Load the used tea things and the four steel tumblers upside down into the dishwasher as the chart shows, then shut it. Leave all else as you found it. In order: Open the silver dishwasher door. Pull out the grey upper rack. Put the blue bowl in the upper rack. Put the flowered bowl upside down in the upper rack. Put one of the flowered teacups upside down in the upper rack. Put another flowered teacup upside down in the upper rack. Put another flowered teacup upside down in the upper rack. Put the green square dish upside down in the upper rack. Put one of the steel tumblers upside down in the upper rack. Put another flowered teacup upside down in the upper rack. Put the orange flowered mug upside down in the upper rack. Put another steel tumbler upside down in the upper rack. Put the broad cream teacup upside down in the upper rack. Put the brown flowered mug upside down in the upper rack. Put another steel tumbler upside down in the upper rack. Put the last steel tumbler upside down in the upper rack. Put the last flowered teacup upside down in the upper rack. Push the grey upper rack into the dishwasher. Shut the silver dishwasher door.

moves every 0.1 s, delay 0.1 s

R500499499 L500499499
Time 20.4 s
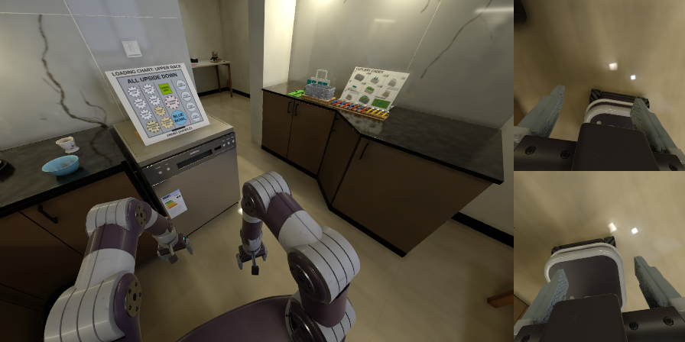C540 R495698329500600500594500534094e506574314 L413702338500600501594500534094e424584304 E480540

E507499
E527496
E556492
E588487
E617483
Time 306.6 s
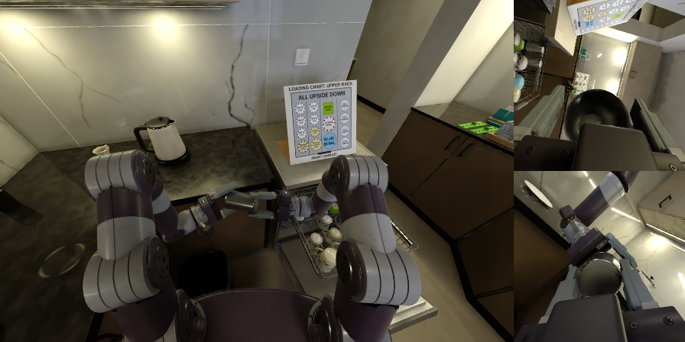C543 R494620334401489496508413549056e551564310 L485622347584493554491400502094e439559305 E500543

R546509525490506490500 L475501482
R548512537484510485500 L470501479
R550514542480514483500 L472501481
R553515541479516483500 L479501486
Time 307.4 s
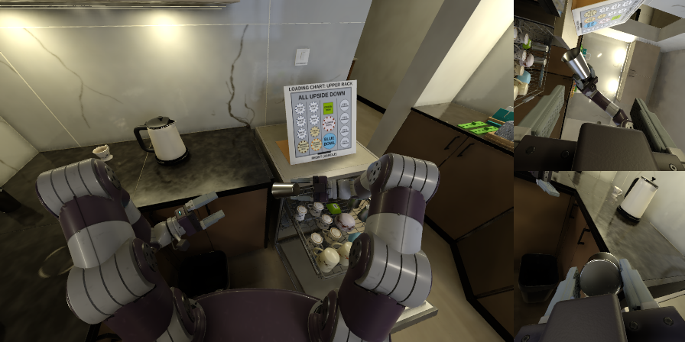C543 R534631361407528523503442582056e571562307 L469623337584494554491400502094e424560299 E500543

R565521520481521491500
R565523516481521492500
R566524511481522493500
R566525507482522493500
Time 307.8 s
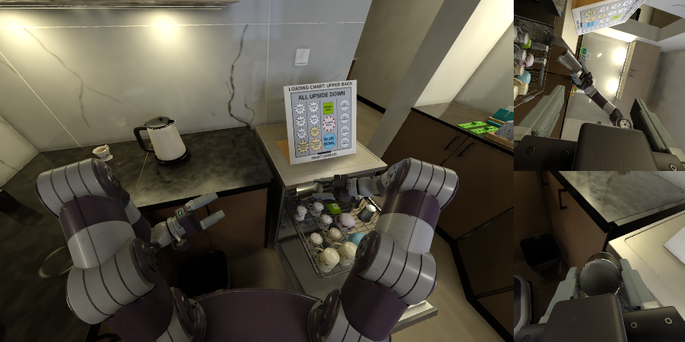C543 R565641371423550539526469592056e581565306 L469623337584494554491400502094e424559299 E500543

R567526503483523494500
R566528500483523495500 L499499499
R567529496484523496500
R566529493484523496500
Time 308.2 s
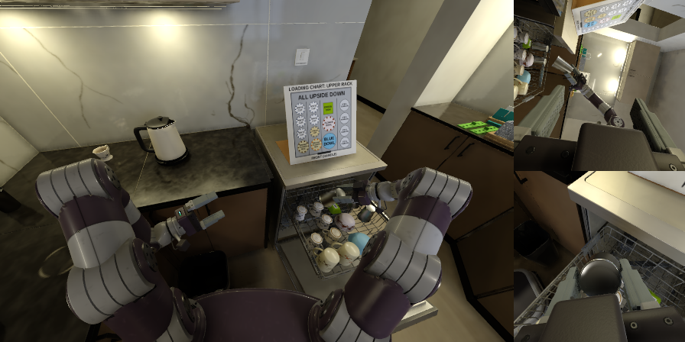C543 R592653372440566546553489584056e590571305 L469623337584494554491400502094e424559299 E500543

R565530489485524497500
R564530486486524497500
R563531483487524497500
R563531481488524497500
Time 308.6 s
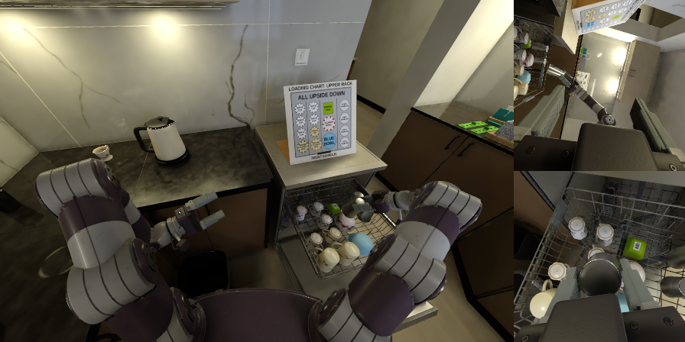C543 R620666367458577548577503563056e600579303 L469623337584494554491400502094e424559299 E500543

R562531479489524497500
R560531476489524497500
R560531474490524496500
R559530474492524496500
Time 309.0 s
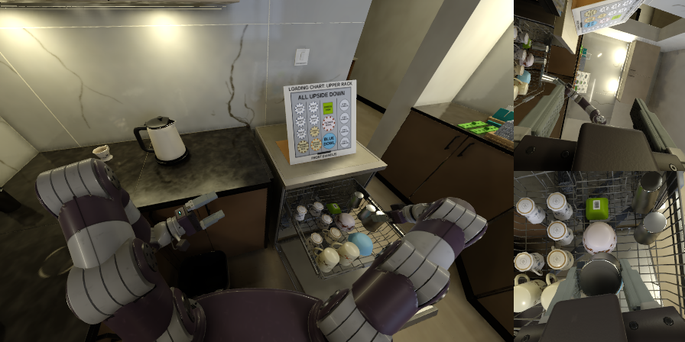C543 R645679358477586545594508533056e610591300 L469623337584494554491400502094e424559299 E500543

R556528475494523495500
R552527477496520494500
R543528481497516494500
R530532487499511495500
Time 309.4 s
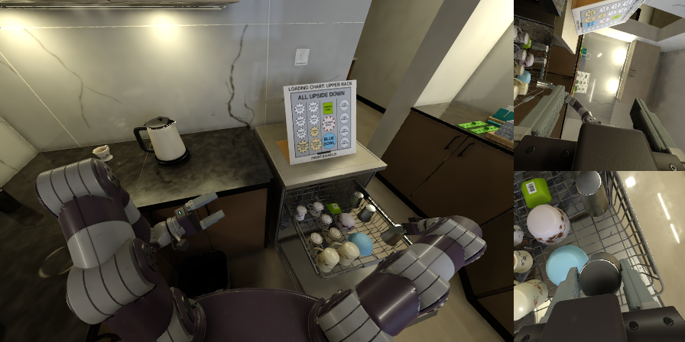C543 R668691349495590543600504503056e617604295 L469623337584494554491400502094e424559299 E500543

R517535492500507496500
R507534497
R501523499
hold
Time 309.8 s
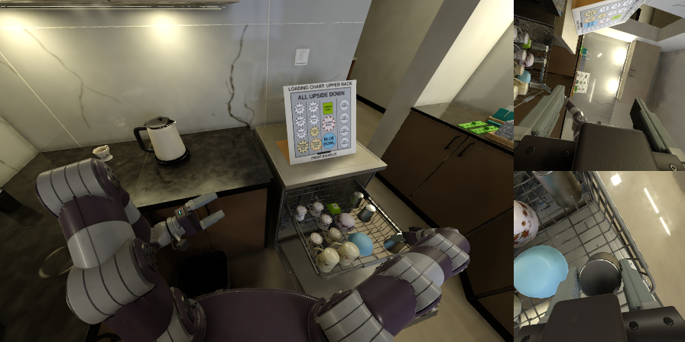C543 R674704346502591542600501495056e619619294 L469623337584494554491400502094e424559299 E500543

R499500500
hold
hold
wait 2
R499497500 L498500499
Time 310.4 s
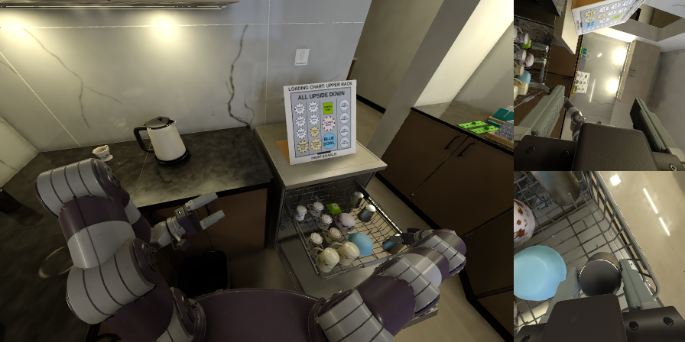C543 R674707346502590543600500494056e619622294 L469623337584494554491400502094e424559299 E500543

hold
hold
hold
R500499499
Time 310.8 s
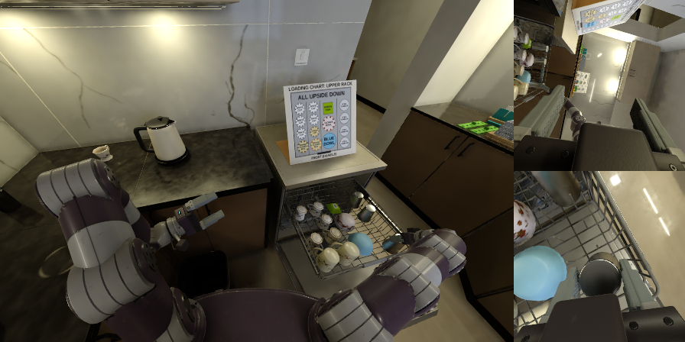C543 R674707347502590543600500494056e619622294 L469624337584494554491400502094e424560299 E500543

R500501499
R501503500
R501504500
R501504500
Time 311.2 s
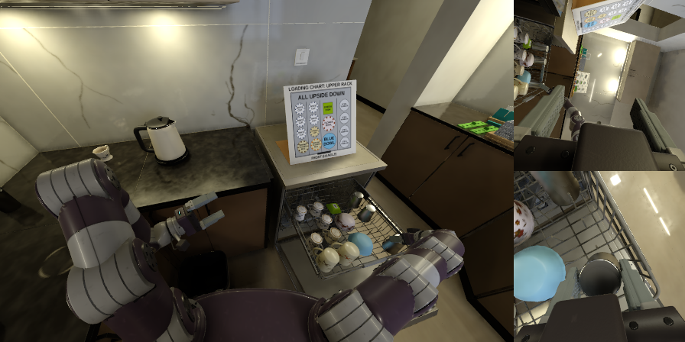C543 R674708347502591542600500495056e619624294 L469624337584494554491400502094e424560299 E500543

R500504500
R499504500
R499505499
R499504499
